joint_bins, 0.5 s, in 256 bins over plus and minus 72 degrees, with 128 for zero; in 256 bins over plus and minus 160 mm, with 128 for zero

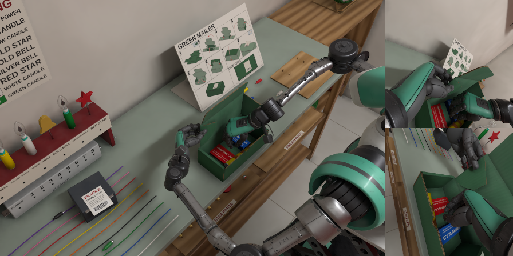R joints 96 18 -100 104 50 -58 55, 474 106 63, 7 -4 -100, 74 67 2, 3, tips 15 38 125, 21 56 125, 4 56 125, -12 57 122, -28 58 109. L joints 31 54 -22 89 137 -51 1, 544 202 168, -16 -97 -16, -99 17 -4, 0, tips 16 -42 124, 22 -57 125, 5 -56 122, -12 -55 119, -27 -58 109. Torso joints 220. Base. Camera 9 809 1142, 45 -46 -76, -72 -69 0

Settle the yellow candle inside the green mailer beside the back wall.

124 136 122 130 119 149 108 8 128 128 128 128 128 128 128 128 128 128 128 128 128 128 128 128 128 128 128 128 128 128 0 128 128 128 128 128 128 128 128 128 128 128 128 128 128 128 128 128 128 128
